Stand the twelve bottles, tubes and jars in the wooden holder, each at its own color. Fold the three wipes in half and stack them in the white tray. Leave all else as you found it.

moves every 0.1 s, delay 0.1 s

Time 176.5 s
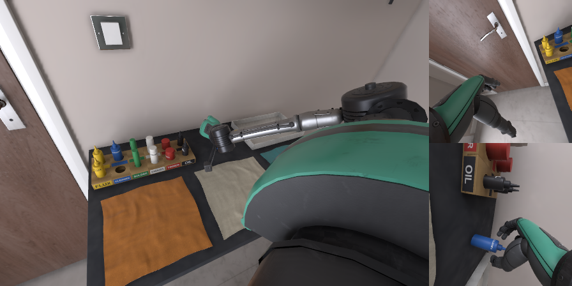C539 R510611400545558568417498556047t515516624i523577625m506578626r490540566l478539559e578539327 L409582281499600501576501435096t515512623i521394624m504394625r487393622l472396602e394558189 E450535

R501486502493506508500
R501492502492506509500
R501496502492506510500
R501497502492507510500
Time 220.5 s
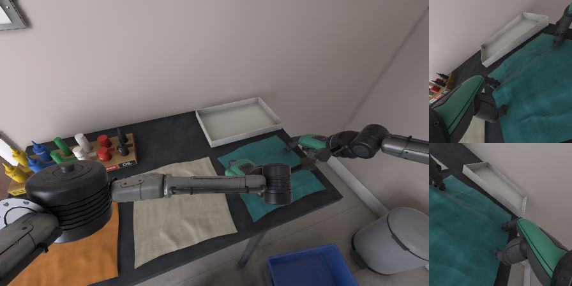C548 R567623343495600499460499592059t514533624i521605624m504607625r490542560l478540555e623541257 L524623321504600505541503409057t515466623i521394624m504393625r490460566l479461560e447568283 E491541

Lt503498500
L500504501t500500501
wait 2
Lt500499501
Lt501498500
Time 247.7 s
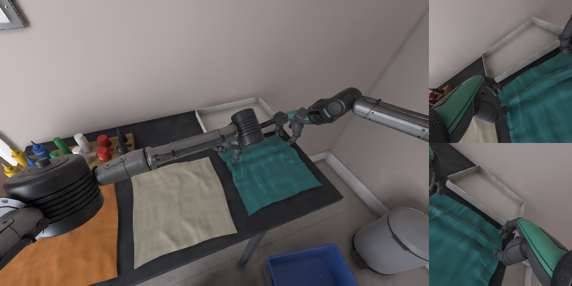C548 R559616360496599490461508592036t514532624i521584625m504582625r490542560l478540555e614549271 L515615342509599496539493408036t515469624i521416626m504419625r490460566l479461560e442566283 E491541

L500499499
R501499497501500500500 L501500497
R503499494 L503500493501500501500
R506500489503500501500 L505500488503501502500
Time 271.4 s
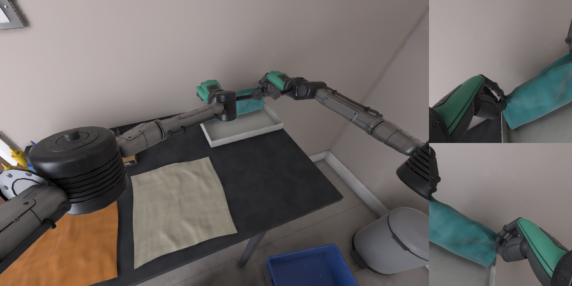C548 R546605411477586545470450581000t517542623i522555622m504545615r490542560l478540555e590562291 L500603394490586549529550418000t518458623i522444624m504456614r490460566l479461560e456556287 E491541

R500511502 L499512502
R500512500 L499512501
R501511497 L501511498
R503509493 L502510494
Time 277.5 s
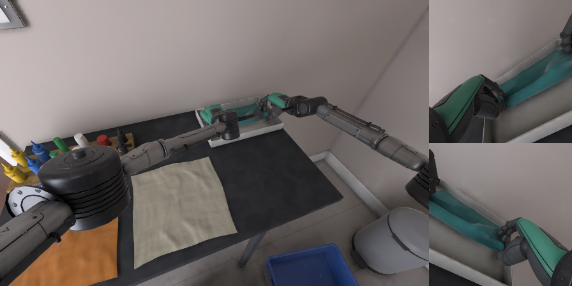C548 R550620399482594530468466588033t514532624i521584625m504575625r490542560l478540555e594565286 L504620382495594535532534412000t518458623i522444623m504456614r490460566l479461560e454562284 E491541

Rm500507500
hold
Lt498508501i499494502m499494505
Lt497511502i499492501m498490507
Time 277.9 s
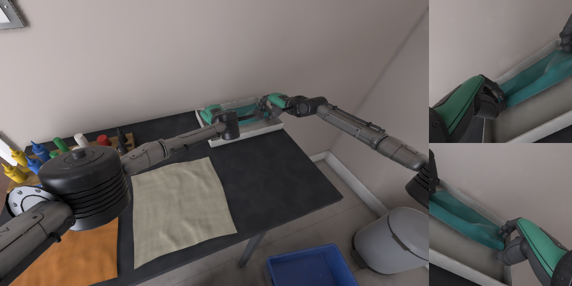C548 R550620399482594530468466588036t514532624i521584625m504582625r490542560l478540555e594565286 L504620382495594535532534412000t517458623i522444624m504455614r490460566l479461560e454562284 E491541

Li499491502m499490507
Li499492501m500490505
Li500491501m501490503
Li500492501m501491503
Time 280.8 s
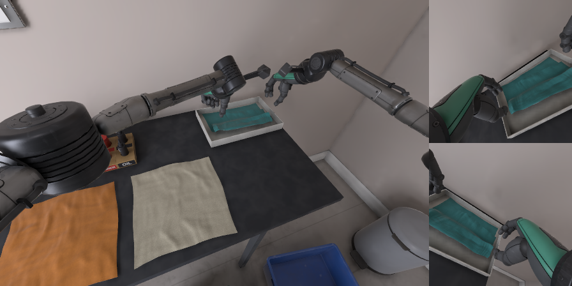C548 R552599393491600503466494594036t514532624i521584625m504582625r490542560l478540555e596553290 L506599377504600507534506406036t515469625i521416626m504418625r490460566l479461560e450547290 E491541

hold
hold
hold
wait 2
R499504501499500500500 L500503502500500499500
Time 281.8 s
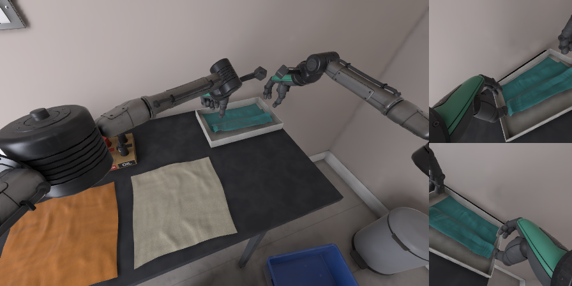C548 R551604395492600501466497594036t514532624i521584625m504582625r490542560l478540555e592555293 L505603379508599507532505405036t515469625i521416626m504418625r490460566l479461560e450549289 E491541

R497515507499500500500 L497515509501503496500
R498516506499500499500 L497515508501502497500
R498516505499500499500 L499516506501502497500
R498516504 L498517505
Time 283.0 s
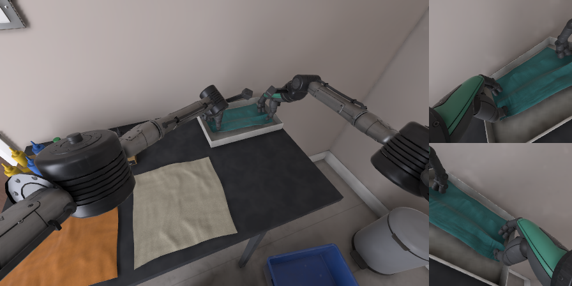C548 R550621399493600499466499594036t514532624i521584625m504582625r490542560l478540555e582560296 L504620384514599507527503404036t515469625i521416626m504418625r490460566l479461560e457556286 E491541

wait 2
R500500500 L500501500
R500501500
R499502500 L500501500
L500501500
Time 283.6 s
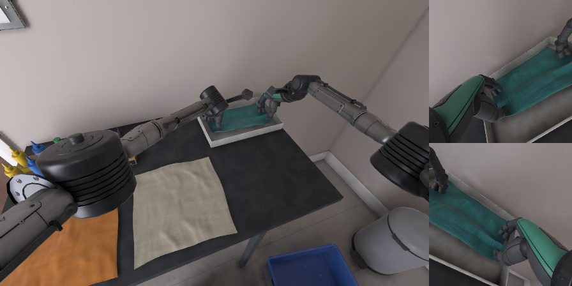C548 R550622399493600499466499594036t514532624i521584625m504582625r490542560l478540555e581560296 L504621384514599508527503404036t515469625i521416626m504418625r490460566l479461560e457556286 E491541

R500501500 L500502500
R501502499
R500502499 L500501500
R500502499 L500502500
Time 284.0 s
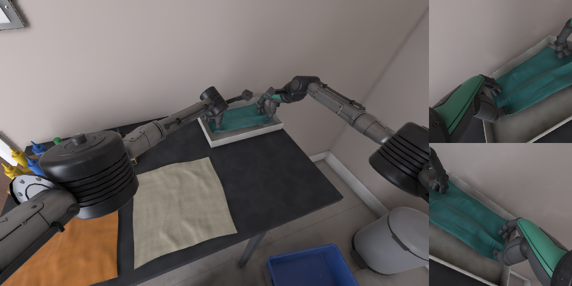C548 R550622399493600499466499594036t514532624i521584625m504582625r490542560l478540555e581561296 L504622384514599508527503404036t515469625i521416626m504418625r490460566l479461560e458556286 E491541

R500502500
L500502500
hold
R500503500
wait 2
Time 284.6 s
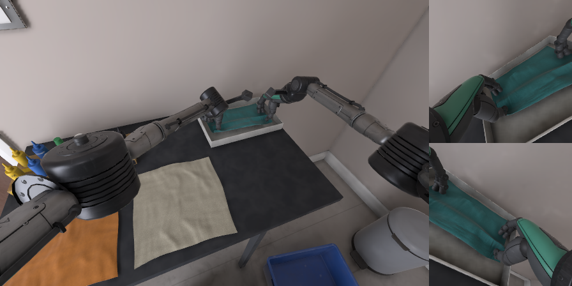C548 R550622399493600499466498594036t514532624i521584625m504582625r490542560l478540555e581561296 L504622384514599507527503404036t515468625i521416626m504418625r490460566l479461560e459556286 E491541

R500502500
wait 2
Ri499504501m500512501
Ri499502501
Ri499502501m500512501
Ri500503500m500513499
Ri500504500m500511500
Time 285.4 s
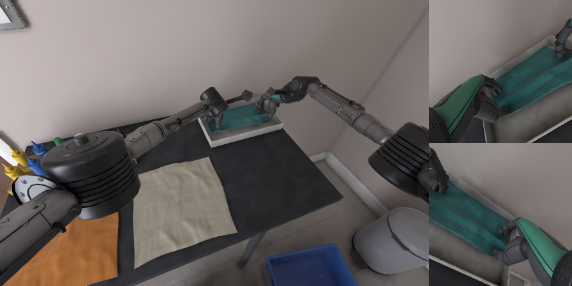C548 R550622399493600499466498594045t514532624i520588626m504594625r490542560l478540555e581561296 L504622384514599507527503404036t515468625i521416626m504418625r490460566l479461560e459557286 E491541

Ri500504500m500509500
hold
Ri500503500
Ri500503500
hold
Ri500503500
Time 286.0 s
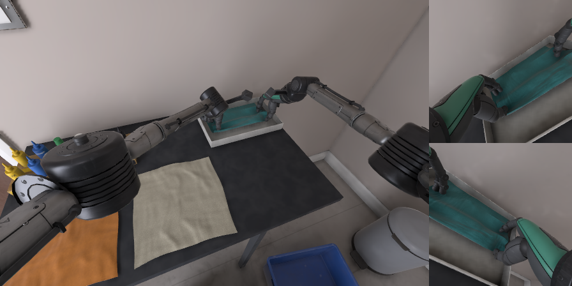C548 R550622399493600499466498594053t514532624i521597626m504603625r490542560l478540555e581561296 L504622384514599507527503404036t515468625i521416626m504418625r490460566l479461560e459557286 E491541

Ri500503500
Ri500503499
Ri500504499 Li500491500m500490500
Li500497501m500487501
Ri500501500 Li500497501m500487501
Ri500501500 Li500498501m500487500
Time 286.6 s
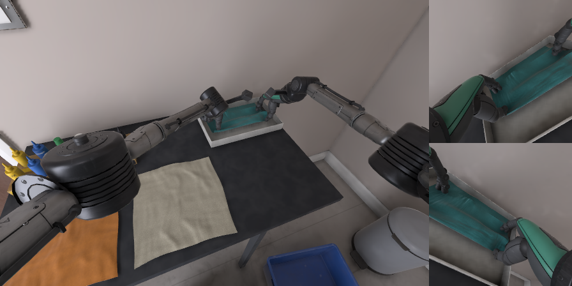C548 R550622399493600499466498594055t514532624i521601625m504603625r490542560l478540555e581561296 L504622384514599508527503404043t515468625i521411627m504408626r490460566l479461560e459557286 E491541

L500502500i500496500m500488499
Ri500502499 Li500494499
Ri500503499 Li500494499
Ri500502499
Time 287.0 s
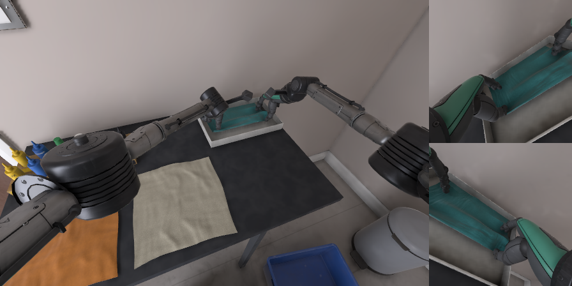C548 R550622399493600499466498594056t514532624i521603625m504603625r490542560l478540555e581561296 L504622384514599508527503404052t515467624i521403626m504397625r490460566l479461560e459557286 E491541

Ri500499500
Li500498500
Ri500498501 Li500498500
Ri500498501 Li500497499
Li500495499
R501501500i500502499 L500501500
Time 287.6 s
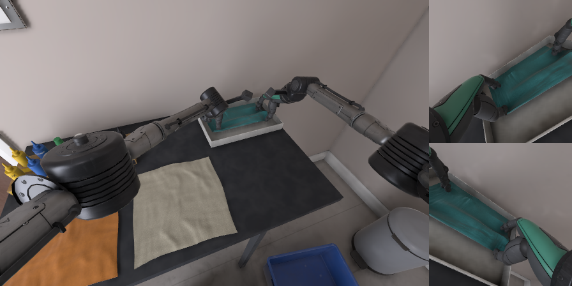C548 R550622399493600499466498594055t514532624i521600626m504603625r490542560l478540555e581561296 L504622384514599507527503404055t515467624i521398625m504396625r490460566l479461560e459557286 E491541

R501498499i500503499 L500497500501500500500i500499500
R501493499i500502500 L500492500i500499500
R500487500500500500500i500499500 L500486499501500500500
R499481499501500500500i501500500 L500481497501500500500
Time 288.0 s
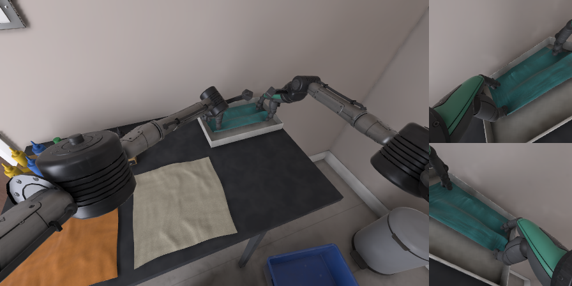C548 R550620398493600499466499594056t514532624i521602625m504603625r490542560l478540555e583560295 L505619384514599509527504404057t515468625i521396625m504396625r490460566l479461560e455556286 E491541

R500484497i500502499 L499484496
R500492497i500500501 L500491497
hold
hold
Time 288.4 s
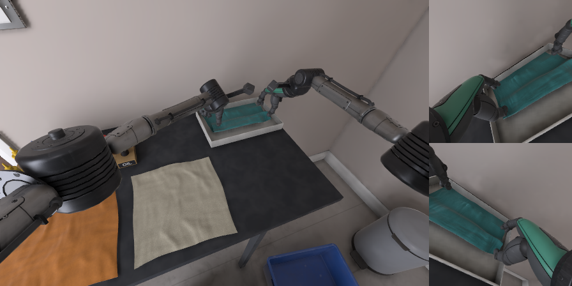C548 R550615398493600500466498594057t514532624i521603625m504604625r490542560l478540555e585559295 L505615383514599509528505404057t515468625i521396625m504396625r490460566l479461560e451555288 E491541

Ri500501500
R500499500i500502499
Ri500502499
hold
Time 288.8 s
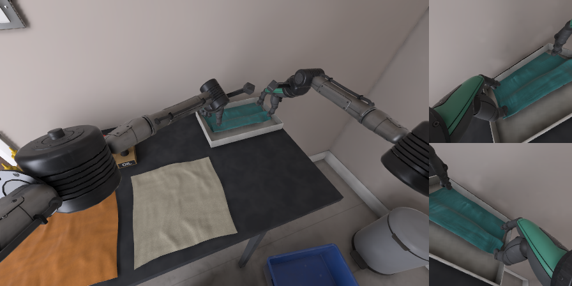C548 R550616398493600500466498594056t514532624i521602625m504604625r490542560l478540555e585559295 L504615383514599509528505404057t515468625i521396625m504396625r490460566l479461560e451555287 E491541

R500495498501500500500 L500495497
R500489495502500501500 L500489494500500501500
R501485492 L499485491500499502500
R501483489 L500485487499499502500
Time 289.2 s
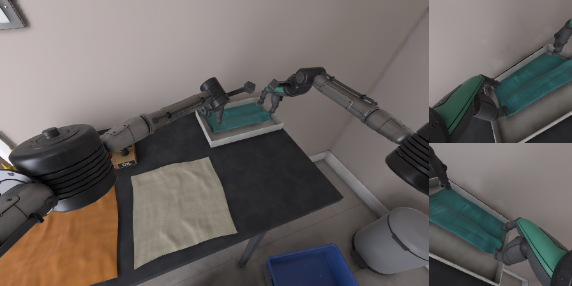C548 R550612396492600502466496594055t514532624i521600626m504604625r490542560l478540555e589558293 L504611381513599509528506404057t515468625i521396625m504396625r490460566l479461560e448555288 E491541

R501483487 L500485485499499502500
R501484487501500500500 L500485485499499502500
R502485487 L500485485499499502500
R502485487 L500485485
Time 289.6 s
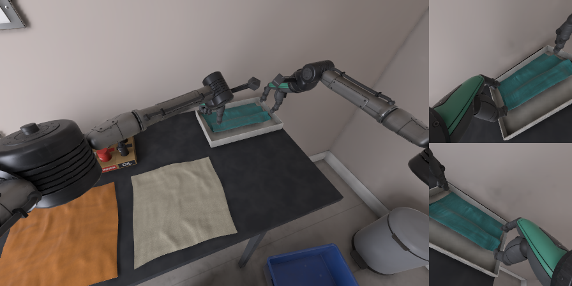C548 R551605391492600503466495594055t514532624i521600626m504604625r490542560l478540555e596557289 L504605374510599509530506405057t515468625i521396625m504396625r490460566l479461560e442553289 E491541

R501486489 L501487487499499501500
R501490492 L500491491
R500494496 L500495495
hold
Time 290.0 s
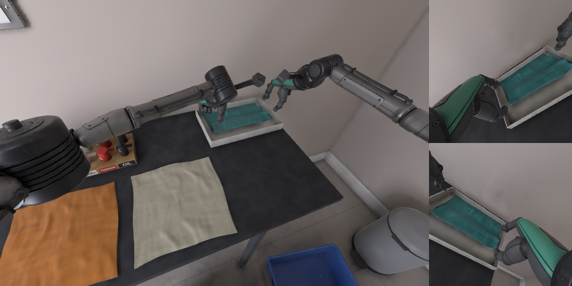C548 R551601387492600503466495594055t514532624i521600626m504604625r490542560l478540555e599555287 L504601371509599508530505405057t515468625i521396625m504396625r490460566l479461560e439552289 E491541

hold
R500500500
L500499500
hold
hold
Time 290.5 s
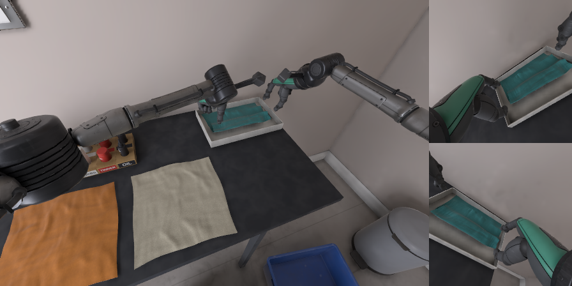C548 R551601387492600502466495594055t514532624i521600626m504604625r490542560l478540555e599555287 L504601370509599508530505405057t515468625i521396625m504396625r490460566l479461560e439552289 E491541

R499502501501500501500 L500502502
R499506503 L501506504501500500500
R498510506501500501500 L502510507502501500500
R497513508501500501500 L503513509503502499500
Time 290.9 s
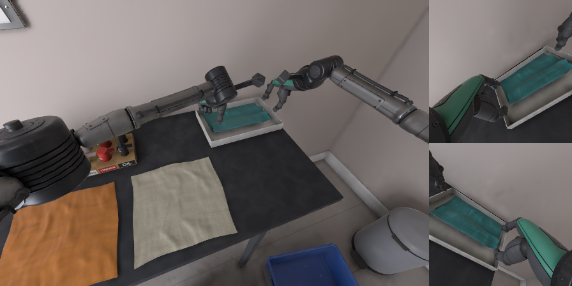C548 R551603389491600504466494594055t514532624i521600626m504604625r490542560l478540555e598556287 L504603372509599509530506405057t515468625i521396625m504396625r490460566l479461560e441553289 E491541

R496515508501500501500 L502514510503502499500
R497515508502500501500 L502514511503501499500
R497515508 L502514510503501499500
R498516507501500501500 L502515509503501499500e508503499
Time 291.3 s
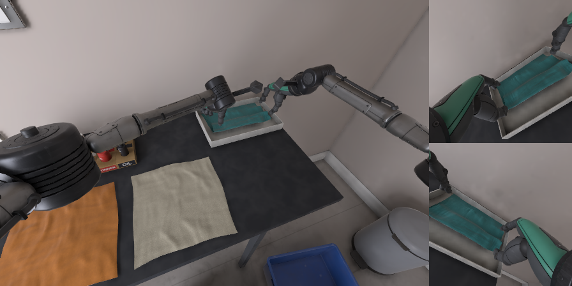C548 R549609392489599505466491594055t514532624i521600626m504604625r490542560l478540555e594559289 L506609377511599513528510404057t515468625i521396625m504396625r490460566l479461560e444556288 E491541

R498516505501500501500 L501516507
R499517503 L501517505
R499517501 L501518502501500499500
R500517500 L499518500
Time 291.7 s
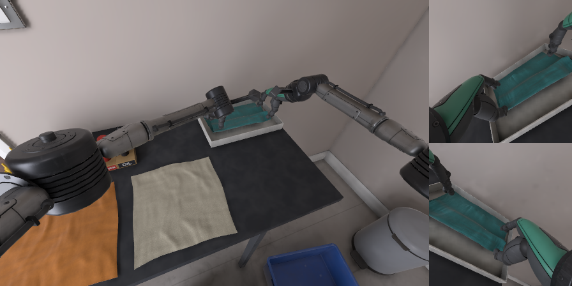C548 R549617394488599506466490594055t514532624i521600626m504604625r490542560l478540555e591562290 L506616379511598515527511404057t515468625i521396625m504396625r490460566l479461560e448558287 E491541

R500515500 L499516499
R499512500 L500512500
R499507500 L500507500
hold
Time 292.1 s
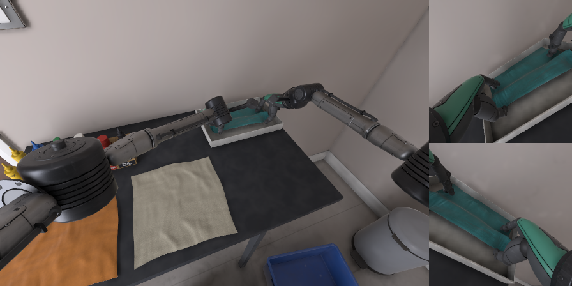C548 R548622394488599506467490594055t514532624i521600626m504604625r490542560l478540555e590564290 L506621379512598515527511404057t514468625i521396625m504396625r490460566l479461560e450560286 E491541

Lt501500499
Rt501501499 L500501500t501502499
Rt502503499 Lt501504499
Lt501503499
R500500501t500500501 L500500501t502500499
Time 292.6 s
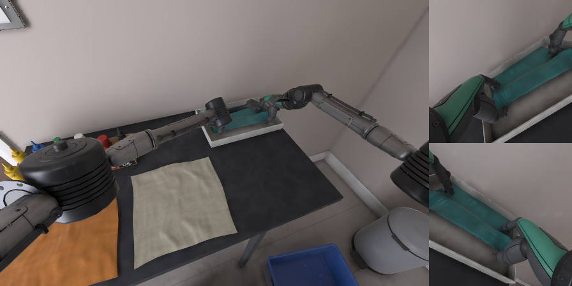C548 R549622394489599506467490594053t515534623i521600626m504604625r490542560l478540555e590564290 L506622379512598515527511404058t515469623i521396625m504396625r490460566l479461560e450560286 E491541

R499500503t499498501 L499500503t503494498
R498499506 L498500506t503489497
R497500507t499498500 L498499507500501500500t500496501
R497500507t500499499 L497499508t498502502
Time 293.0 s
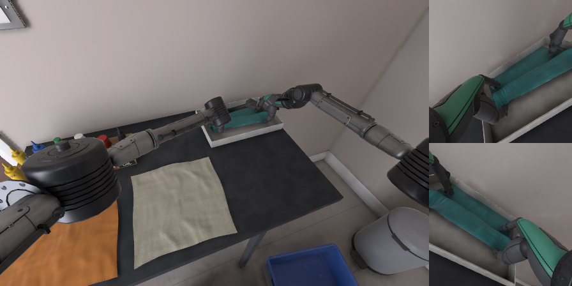C548 R548622396488599506467490594055t515532624i521600626m504604625r490542560l478540555e587564292 L506622381512598515527511404052t518463621i521396625m504396625r490460566l479461560e452560286 E491541

R498500507t500498499 L497499508t497505503
R498500507t501499499 L498500507t498504502
R498500506t501502499 L498500506
Rt500502500 Lt499501500
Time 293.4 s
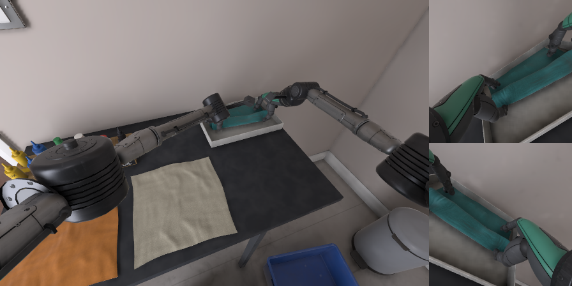C548 R547622399488599506466490594056t515531623i521600626m504604625r490542560l478540555e583563294 L505622384512598515526511404057t516468624i521396625m504396625r490460566l479461560e455559286 E491541

Rt499501501 Lt500500499
L499501501t500502499
hold
R500500500500499500500t500502500 Lt501500499
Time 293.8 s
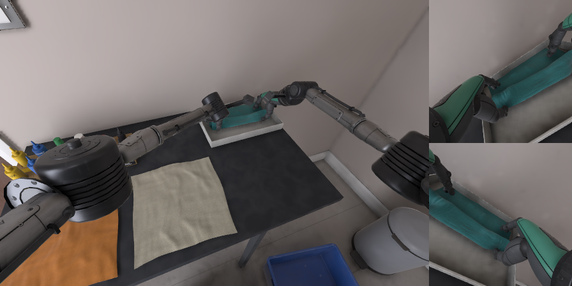C548 R547622399488599506467490594055t515532624i521600626m504604625r490542560l478540555e583563294 L504622385512598515527511404058t516469623i521396625m504396625r490460566l479461560e456558286 E491541

Rt501503499 Lt501497498
Rt501505498 Lt502493498
Rt501503498 Lt500497500
Rt499499501 Lt499501502
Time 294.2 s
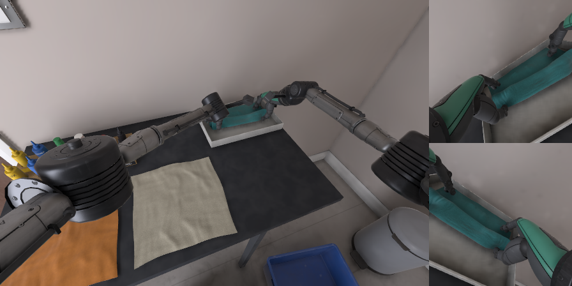C548 R547622399488599506466490593051t516537622i521600626m504604625r490542560l478540555e583563294 L504622385512598515527511404053t517465622i521396625m504396625r490460566l479461560e456559286 E491541

Rt498496502 Lt498503502
R500499499 L501499498t498503502
R501498496t499497501 L502498495
R503497492500501500500e513497494 L503497492
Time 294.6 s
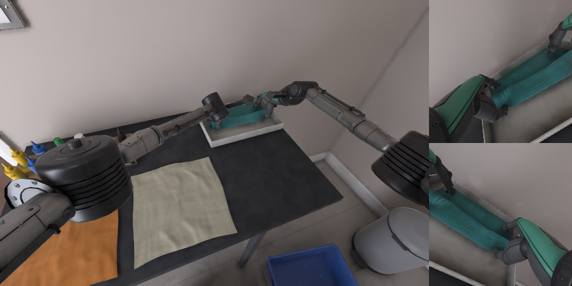C548 R547622399488599506466490593054t514533624i521601626m504604625r490542560l478540555e584563293 L505622384512598515527511404057t515468624i521396625m504396625r490460566l479461560e454559286 E491541

R504495490e516496493 L504496490
R503493492 L503493491
R501493495t500499500 L502493494
hold
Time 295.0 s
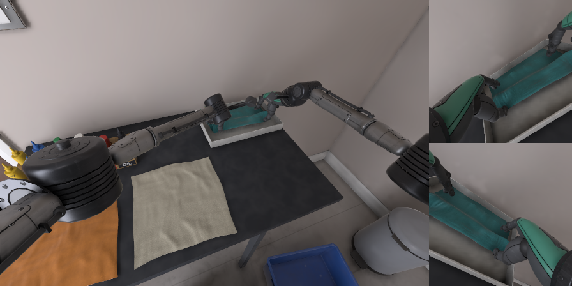C548 R548620396488599506467490594055t514532624i521601626m504604625r490542560l478540555e589562291 L506620381512598515527512404057t515469625i521396625m504396625r490460566l479461560e450559286 E491541

hold
L500499500
hold
L500499500
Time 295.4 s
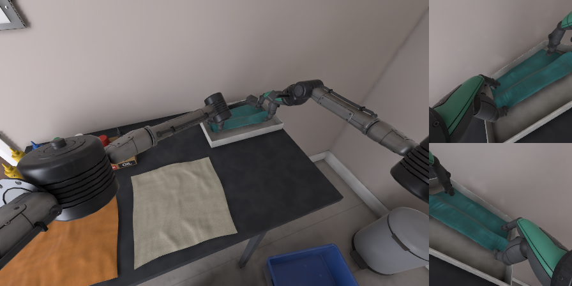C548 R548619396488599506467490594056t514531624i521601626m504604625r490542560l478540555e589562291 L506619381512598515527511404057t515469625i521396625m504396625r490460566l479461560e450559286 E491541

hold
hold
R500492499 L500492500
R501485499 L499485499
R501484500 L499484500
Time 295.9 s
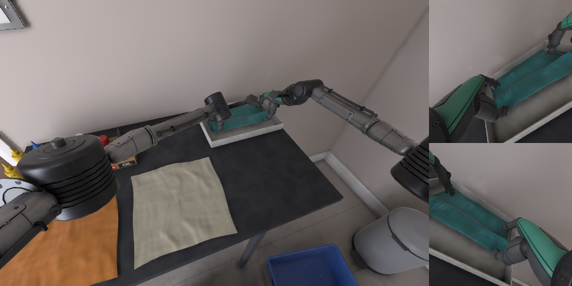C548 R548617395488599506466490594056t514531624i521601626m504603625r490542560l478540555e590561291 L506617381512598515527511404057t515469625i521396625m504396625r490460566l479461560e448558287 E491541

R500489500 L499489500
R499494500
hold
hold
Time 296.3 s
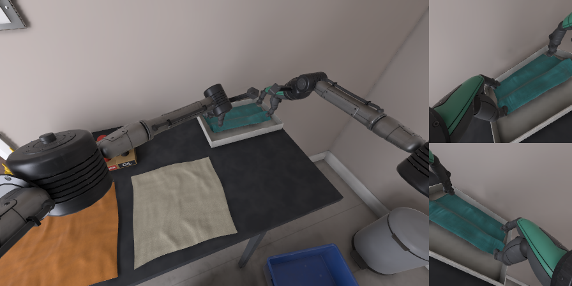C548 R548613395488599506467490594056t514531624i521601626m504603625r490542560l478540555e591560291 L506613381512598515527511404057t515469625i521396625m504396625r490460566l479461560e448557287 E491541

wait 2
Rt499495500i501505498m500487501 L500499500
Rt500500501
Rt500501500m500487500
Ri501506498m500493499
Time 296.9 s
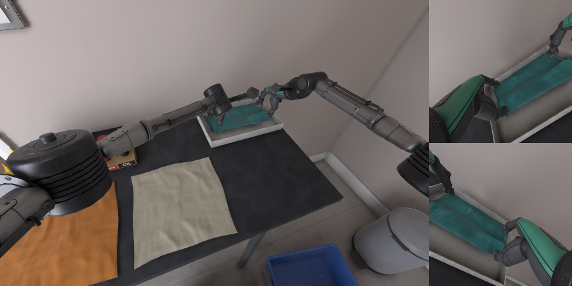C548 R548613395488599506467490594051t514530625i521601626m504591626r490542560l478540555e591560291 L506613381512598515527511404057t515469625i521396625m504396625r490460566l479461560e448557287 E491541

hold
hold
Ri500502499
hold
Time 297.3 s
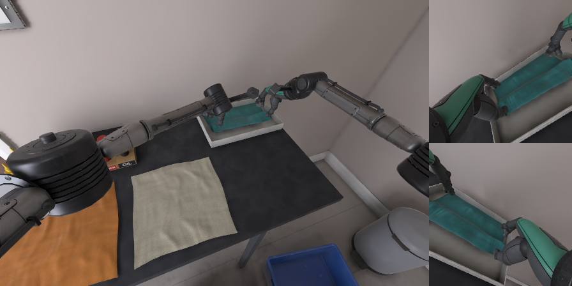C548 R548613396488599506467490594050t514532624i522606624m504587625r490542560l478540555e591560291 L506613381512598515527511404057t515469625i521396625m504396625r490460566l479461560e448557287 E491541

hold
Ri500504499 Li501498499m500513501
Li501501501
Ri500503499 Li501500500m500513500
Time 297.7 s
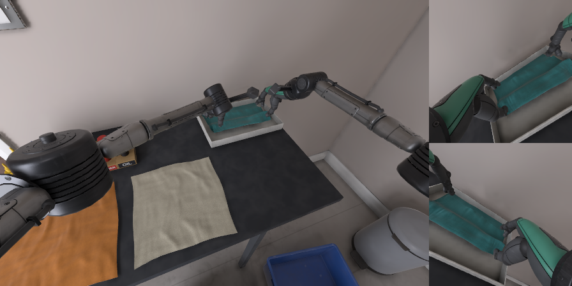C548 R548613395488599506467490594050t514532624i522605624m504587625r490542560l478540555e591560291 L506613381512598515527511404054t515469625i521396625m504403626r490460566l479461560e448557287 E491541

Ri500498500 Lm500512500
Ri500497501 Li500503501
Ri500496501 Lm500506500
Ri500494501
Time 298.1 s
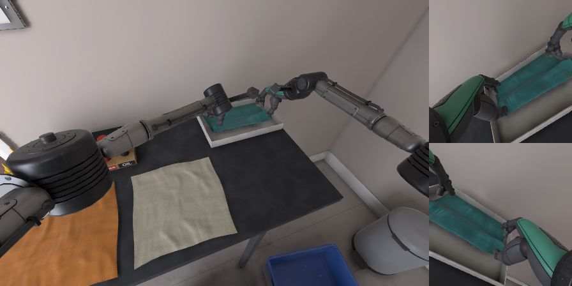C548 R548613395488599506467490594049t514532624i522604624m504587625r490542560l478540555e591560291 L506613381512598515527511404046t515469625i522398625m504417626r490460566l479461560e448557287 E491541

Ri500496501 Li500499500
Ri500496500
Ri499495500
Li500498499
Ri500494500
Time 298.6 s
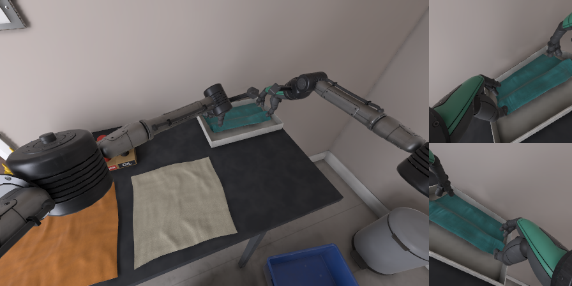C548 R548613396488599506467490594045t514532624i521595625m504587625r490542560l478540555e591560291 L506613381512598515527511404045t515468625i522399626m504418626r490460566l479461560e448557287 E491541

Ri500494500 L500499499i500497499
Ri500494500 L500496497500499500500i500495499
L500492494499499500500
R500499501 L500484489498499501500i500499500e489492503
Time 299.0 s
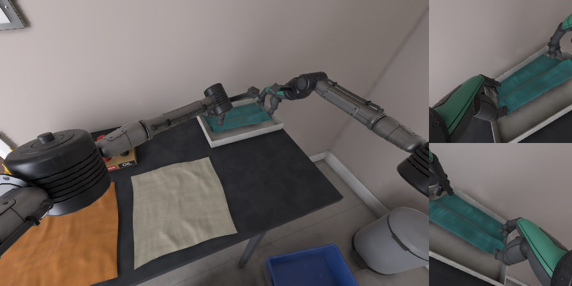C548 R548614395488599506467490594041t514532624i521588625m504587625r490542560l478540555e591560291 L506612379512598515528511404046t515468625i522396625m504418626r490460566l479461560e446557287 E491541

L498479484498499501500i500503501e484489504
R500500501499500499500 L495480478498499502500e477491502
R500500501 L490486473497499502500i500499500e473496499
R500500502 L486492471497499501500e471500497
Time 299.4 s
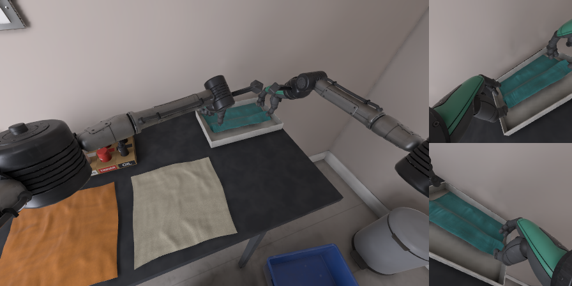C548 R548614396489599505466491594041t514532624i521588625m504587625r490542560l478540555e590560292 L504604371509599512529509405044t515468625i522399626m504418626r490460566l479461560e437553288 E491541

R500499503 L483495471498499501500e470501495
R500500503499500499500 L482499470498499501500i500501500e470502494
R500500503 L482501470
R500500504499500499500 L482501471498500501500i500503501
